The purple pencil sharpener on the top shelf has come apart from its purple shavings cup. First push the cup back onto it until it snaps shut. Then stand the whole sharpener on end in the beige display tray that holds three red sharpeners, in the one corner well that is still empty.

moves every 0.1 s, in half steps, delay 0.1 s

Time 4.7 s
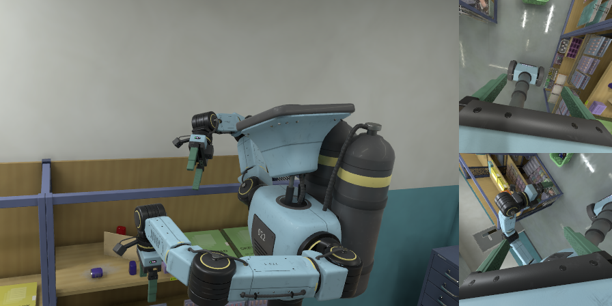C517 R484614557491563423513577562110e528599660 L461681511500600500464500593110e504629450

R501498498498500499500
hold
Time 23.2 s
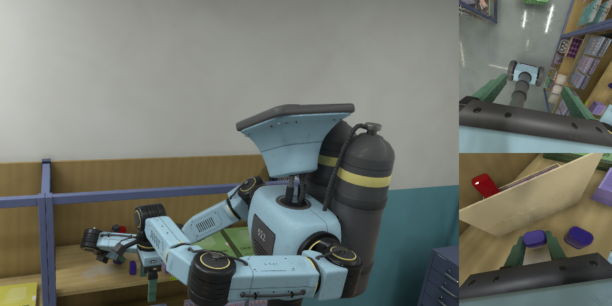C517 R412732627528571565592500460040e471682585 L461681511500600500464500593110e504629450

R498514499
R500514500
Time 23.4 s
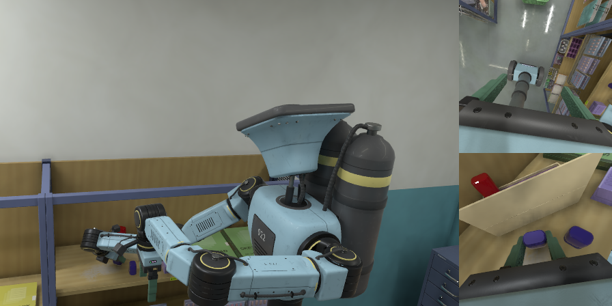C517 R412733627528571565592500460040e470682585 L461681511500600500464500593110e504629450

R500512500500500500522
hold
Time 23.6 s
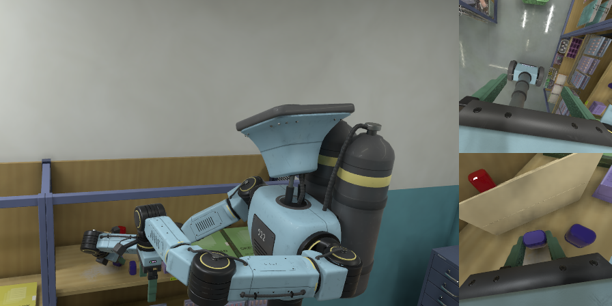C517 R412734627528571565592500460040e470681585 L461681511500600500464500593110e504629450

R500506500
hold
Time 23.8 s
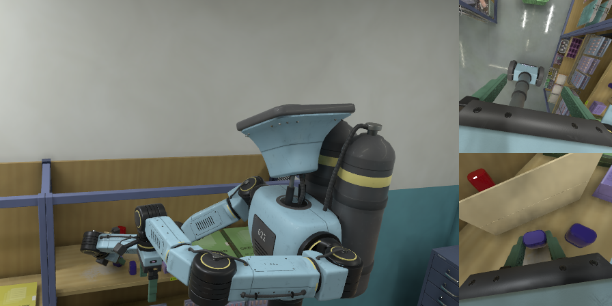C517 R412734627528570565592500460040e470681585 L461681511500600500464500593110e504629450

hold
hold
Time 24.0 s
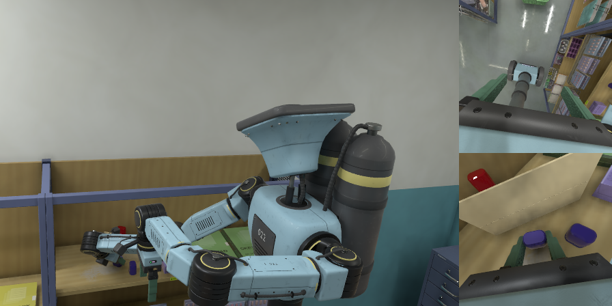C517 R412735627528570565592500460043e470681585 L461681511500600500464500593110e504629450

hold
hold
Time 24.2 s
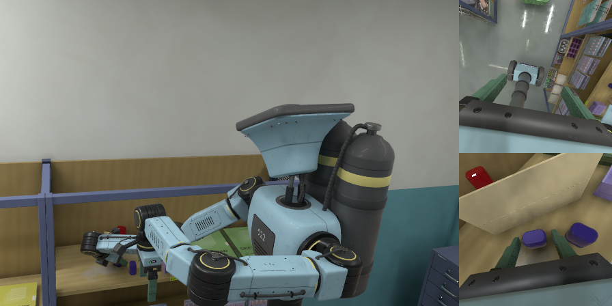C517 R412735627528570565592500460062e470681585 L461681512500600500464500593110e504629450

R499496497
R494478487
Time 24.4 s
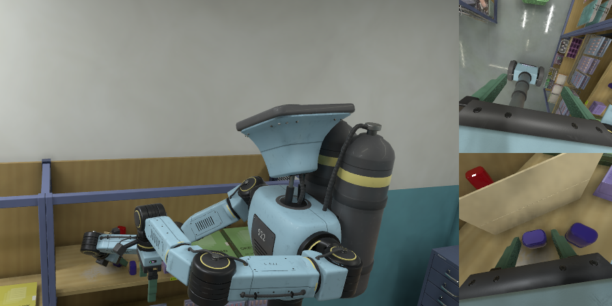C517 R412735627528571565592500460062e470681585 L461681511500600500464500593110e504629450

R491460473500496500500
R495456471497490501500
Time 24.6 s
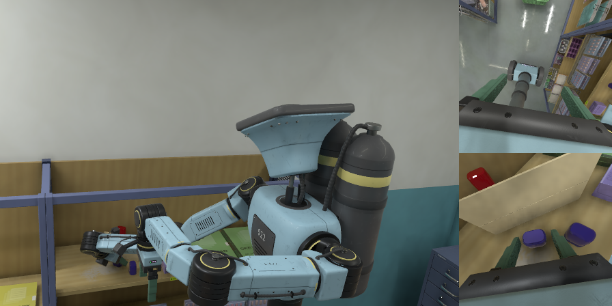C517 R412733626528571565592500460062e470681584 L461681512500600500464500593110e504629450

R503466476493482500500
R511476486491474499500
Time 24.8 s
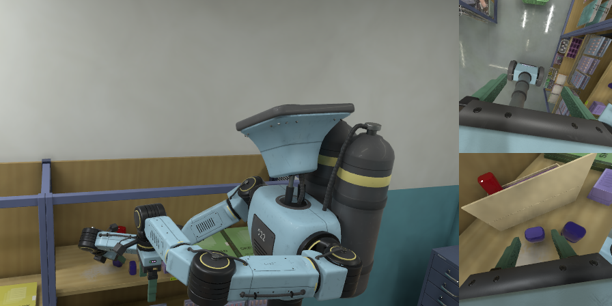C517 R411728622526571565593500463062e471683582 L461681511500600500464500593110e504629450

R517484492491470499500
R523490493488466500500
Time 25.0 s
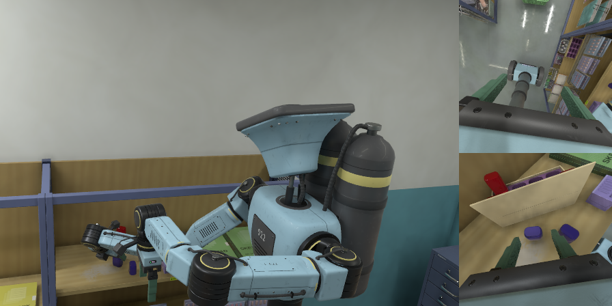C517 R412725621519574565596499473062e476688579 L461681511500600500464500593110e504629450

R527492491488464500500
R530494490490464501500e558548506
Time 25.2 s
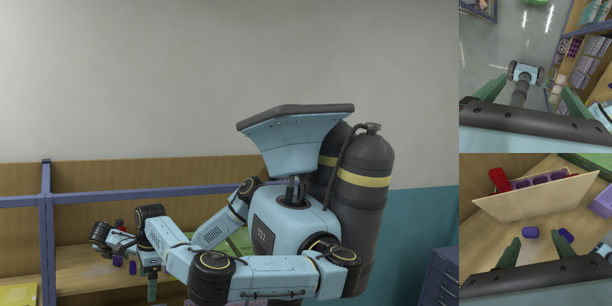C517 R414724620511577563599498485062e482695578 L461681512500600500464500593110e504629450

R534496488488464500500
R539500487488464500500
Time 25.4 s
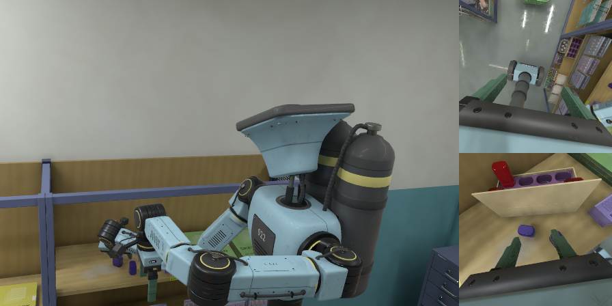C517 R417723618502579561600498499062e489700578 L461681511500600500464500593110e504629450

R542502486488464500500
R543502484489464498500
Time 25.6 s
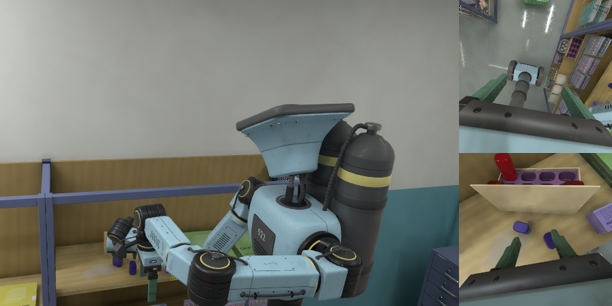C517 R422723617493582557599499513062e496704579 L461681512500600500464500593110e504629450

R540502485491468499500
R524500492493480500500
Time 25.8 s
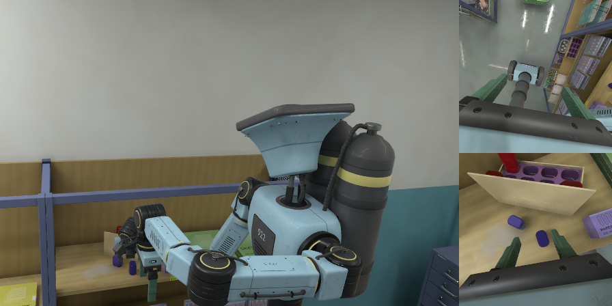C517 R426724615486584552596499528062e502708579 L461681511500600500464500593110e504629450

R508500498
hold
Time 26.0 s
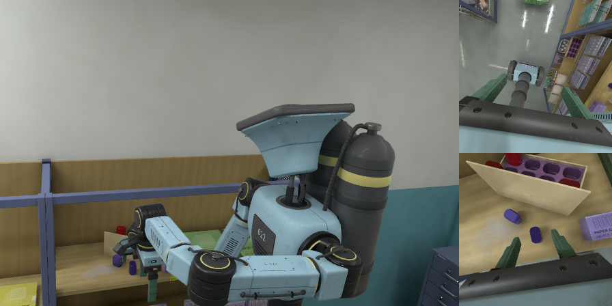C517 R429724614481585548593500536062e507710580 L461681512500600500464500593110e504629450

hold
R494530510500500500482
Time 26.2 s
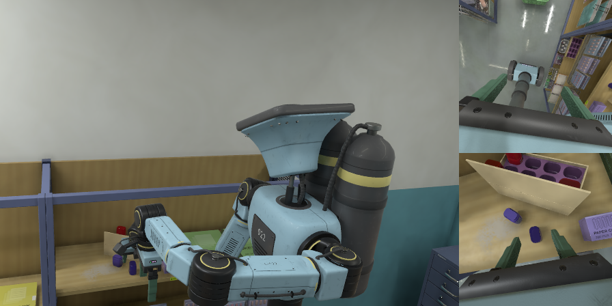C517 R430724614481586548593500536062e507710580 L461681512500600500464500593110e504629450

R490556520500500500477
R492556521
